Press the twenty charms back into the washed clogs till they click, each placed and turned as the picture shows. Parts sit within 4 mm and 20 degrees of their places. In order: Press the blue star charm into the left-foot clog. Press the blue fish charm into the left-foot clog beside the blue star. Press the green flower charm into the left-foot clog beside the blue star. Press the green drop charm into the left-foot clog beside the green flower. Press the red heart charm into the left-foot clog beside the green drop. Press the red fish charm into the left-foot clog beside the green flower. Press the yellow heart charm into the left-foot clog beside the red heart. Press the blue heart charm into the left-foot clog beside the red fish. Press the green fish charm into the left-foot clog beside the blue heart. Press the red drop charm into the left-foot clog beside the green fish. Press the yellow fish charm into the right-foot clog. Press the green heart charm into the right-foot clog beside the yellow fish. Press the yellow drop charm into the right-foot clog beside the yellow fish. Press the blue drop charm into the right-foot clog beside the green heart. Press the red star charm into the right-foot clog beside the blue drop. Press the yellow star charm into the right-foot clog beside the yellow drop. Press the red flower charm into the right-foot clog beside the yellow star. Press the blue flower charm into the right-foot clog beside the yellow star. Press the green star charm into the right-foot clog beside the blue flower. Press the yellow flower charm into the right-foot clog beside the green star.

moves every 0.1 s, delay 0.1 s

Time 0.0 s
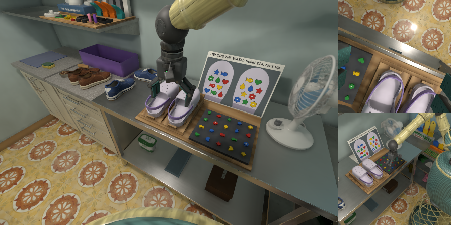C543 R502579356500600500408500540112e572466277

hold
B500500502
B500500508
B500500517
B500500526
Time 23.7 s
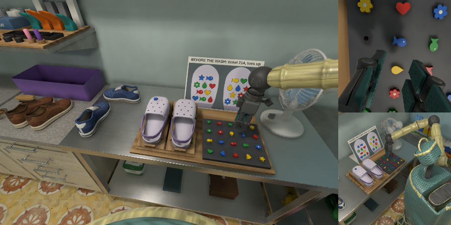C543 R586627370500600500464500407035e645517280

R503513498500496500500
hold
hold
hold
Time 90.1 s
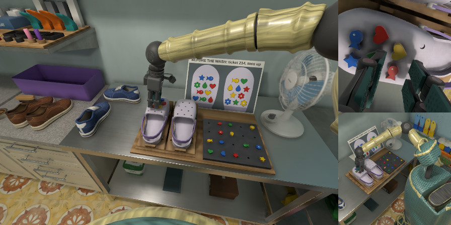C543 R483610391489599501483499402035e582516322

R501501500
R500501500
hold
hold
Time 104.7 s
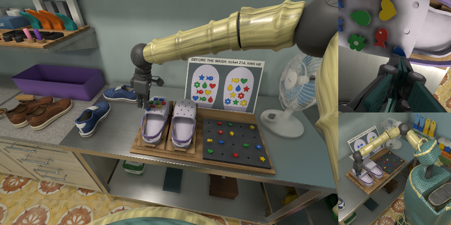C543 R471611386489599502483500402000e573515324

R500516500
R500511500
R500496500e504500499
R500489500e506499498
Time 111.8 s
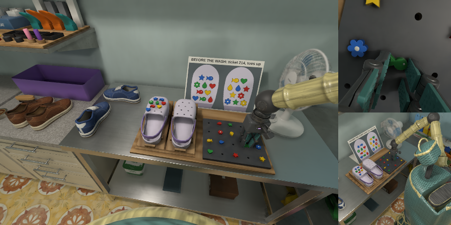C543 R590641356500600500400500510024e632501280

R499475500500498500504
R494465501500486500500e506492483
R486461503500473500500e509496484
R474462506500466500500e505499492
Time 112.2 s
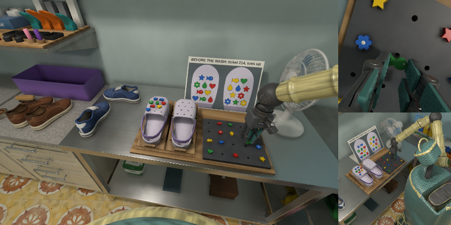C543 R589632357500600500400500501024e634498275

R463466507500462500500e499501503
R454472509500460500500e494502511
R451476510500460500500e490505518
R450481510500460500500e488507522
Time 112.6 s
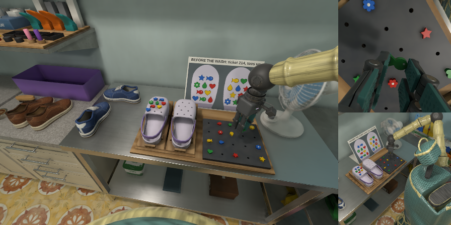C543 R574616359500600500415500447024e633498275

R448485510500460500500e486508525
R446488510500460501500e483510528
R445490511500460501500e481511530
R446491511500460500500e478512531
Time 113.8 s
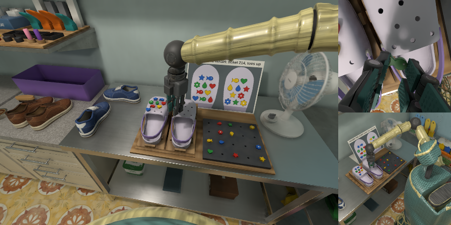C543 R501605374501600500578499438024e598516317

R456502508500467501500e469518522
R465502507501474501500e476514516
R476502504501482500500e483511511
R488500501500491500500e491505505
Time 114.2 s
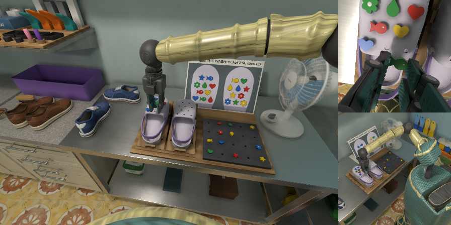C543 R485605377500600500597500475024e589522323

hold
R500500500500500501500
hold
R500500501
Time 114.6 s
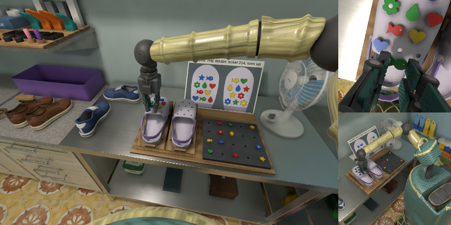C543 R482605378500600500598500483024e586523325

R501504504
R502509506
R502511504
R502511502
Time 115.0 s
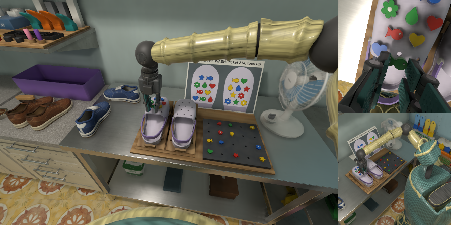C543 R483608380500600500598500482024e586525325

R501508500
R500506499
R500504500
R499501500
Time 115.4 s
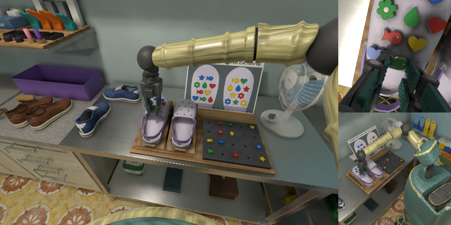C543 R483611380500600500598500482024e586526326

hold
R499500500
hold
hold
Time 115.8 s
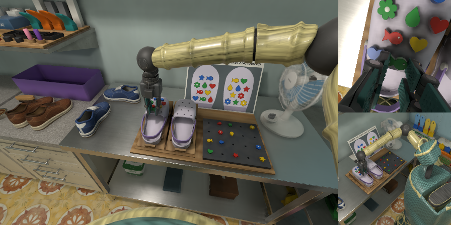C543 R483612380500600500598500482024e586526326

hold
R500500500
hold
hold
R500500500500500500511
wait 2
R500500500
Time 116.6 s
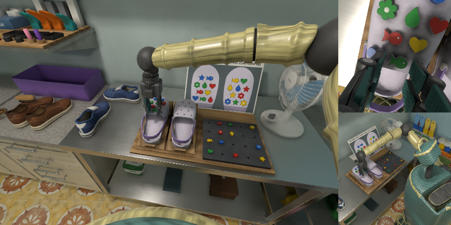C543 R483612380500600500598500482035e586526326

R500498499497500500500
R499495495491500501500e502513505
R499495495490500502500e502513505
R500498498e501506502
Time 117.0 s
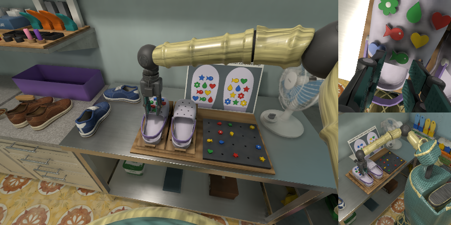C543 R483610379498600490598500482035e586529327

hold
hold
hold
R500500500500500500465
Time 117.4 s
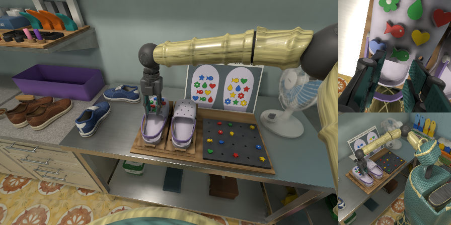C543 R483610378498599490598500482035e587529327

hold
hold
hold
hold
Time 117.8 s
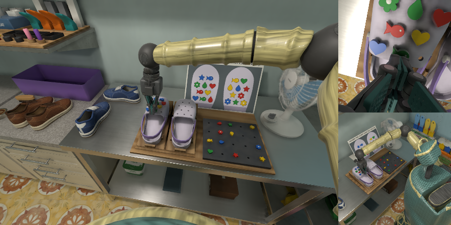C543 R483610378498599490598500483000e587529327

hold
R500503500
R500509499
R499513499
R499515499
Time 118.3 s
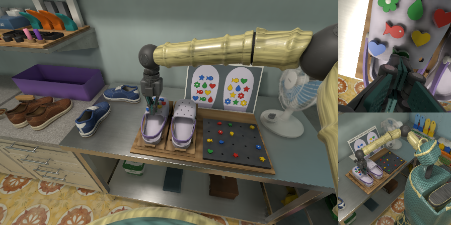C543 R483611378498599490598500482000e587530328

R499509499
R500496499e501501500
R500489499e501499499
R500490499e500497499
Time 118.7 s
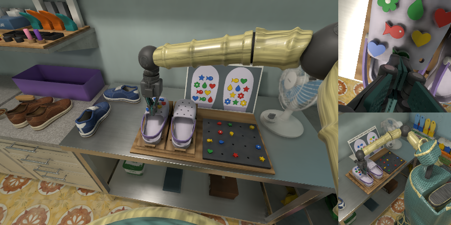C543 R483611378498600490598500482000e587529327

Re499498500
R499499500
R500500501
hold
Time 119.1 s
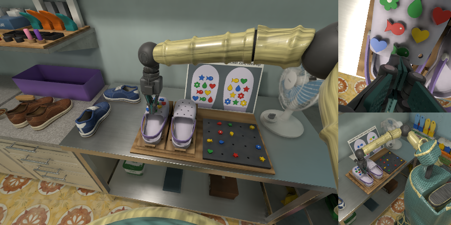C543 R482609378498599490598500483000e587528327

hold
R500499499
hold
hold
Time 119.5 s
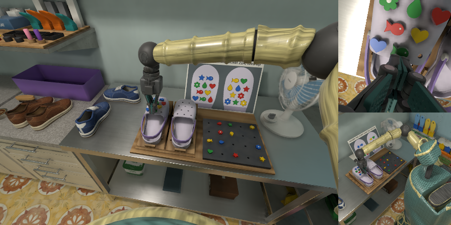C543 R483609378498599490598500483000e587528327

R519496502506506498535
R538493505511511497500e529479481
R551491505508514498500e539483478
R555493506503515500500e540491479
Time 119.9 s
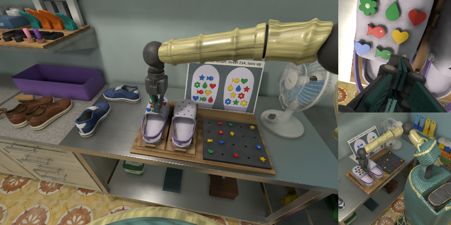C543 R493607379500600499596500472000e597522321

R556495508500516500500e538494479
R555496507499516500500e536495479
R555498505500515500500e534497479
R556501505500515499500e533499479
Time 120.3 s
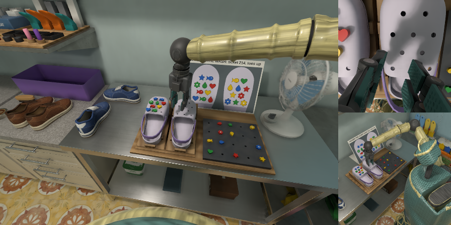C543 R515605381500600500588500452036e610520313

R556505506499516499500e532502480
R554508506500516500500e530503480
R553514506500515500500e528506482
R551519505500515499500e525509485
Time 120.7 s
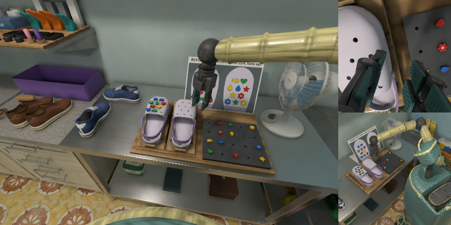C543 R542607384499600500572501431035e628522302

R547528505500516499500e521512489
R540536505500515499500e517515493
R528540503500514500500e512516498
R517539502500512500500e506516503
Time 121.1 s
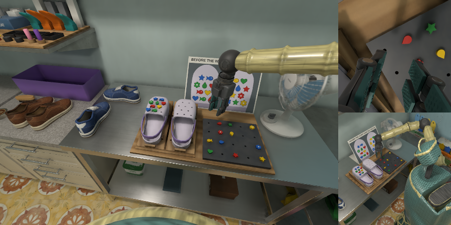C543 R560619386500600500556500417035e634526299

R509533500500510499500e502513505
R503524500500507499500
R500512500501504500500
hold
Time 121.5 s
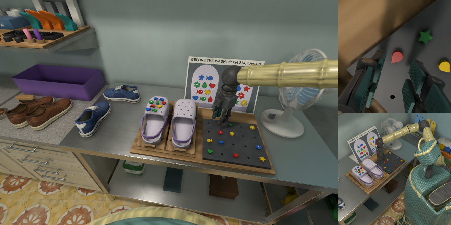C543 R565633386500600500543499410035e636532300

R499500500500500500500
R499500500
R499502500
R499509499
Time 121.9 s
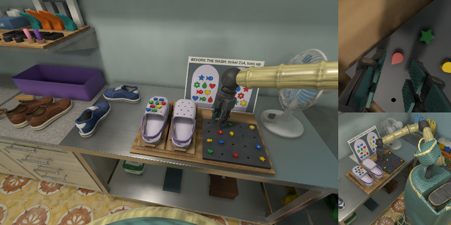C543 R565634386500600500542500409035e636533301

R499517498500501500500
R499516499
R499510500500501500500
R499505500
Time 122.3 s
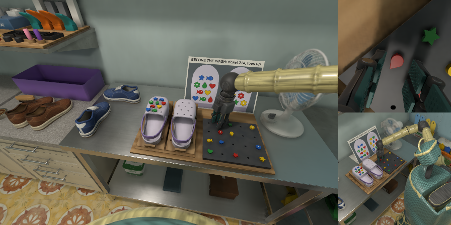C543 R565640386500600500541500409035e635535302

hold
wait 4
R499500500
hold
hold
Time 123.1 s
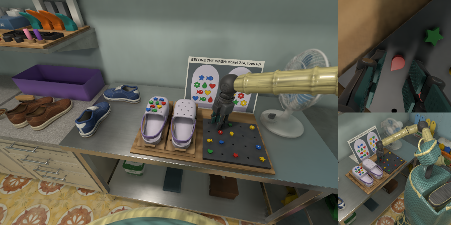C543 R565641386500600500541500409035e635535302

hold
R499500500500500500478
hold
hold
hold
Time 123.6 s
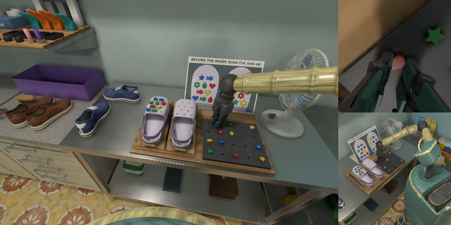C543 R564641386500600500541500409017e635535303

R500500499500500500494
Re502504500
R500493500
R500481500
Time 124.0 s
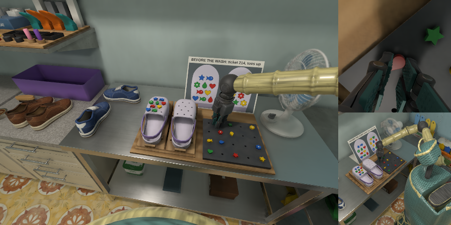C543 R564641386500600500541500409017e635536302

R498468500500506500500
R494459500500516499500e495476492
R486454500500525499500e489472495
R475454501500530500500e480467499
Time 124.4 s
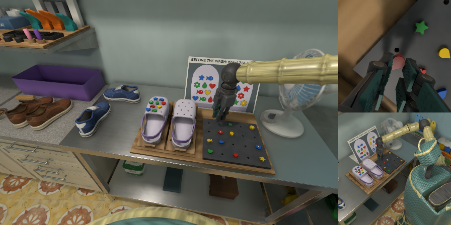C543 R562624386500600500520500402017e633525299

R462458501500532500500e471466504
R454466501500532500500e464469508
R448474501500532500500e459472511
R445481500499533500500e456475513
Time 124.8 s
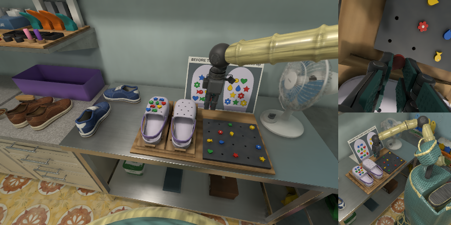C543 R546609386501600500477500403017e623514301

R443487500500533501500e453478514
R442492501500532501500e451480514
R441496500500532500500e447483514
R440498501500533500500e445485512
